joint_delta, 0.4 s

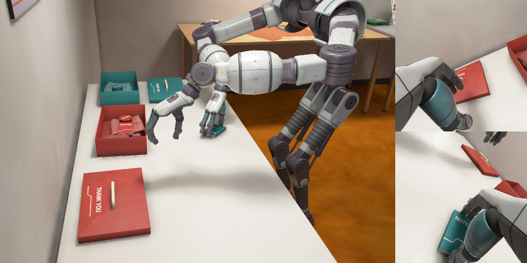R joints 93 22 -94 107 34 -64 61, 627 166 20, 1 0 -100, 82 58 1, 96, tips 21 1 155, 30 117 155, 6 119 155. L joints 107 54 -88 77 60 -50 40, 927 437 173, 9 1 -100, -99 -12 -9, 62, tips 21 -17 153, 30 -99 155, 6 -99 155. Torso joints 463. Base. Camera 1206 1530 789, -30 -83 -47, -94 33 2

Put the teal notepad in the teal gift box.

R519509508517519490497485t501510501i499492501m500497500 L501500500501500499500501t500500500i500500500m500500500 B500500500
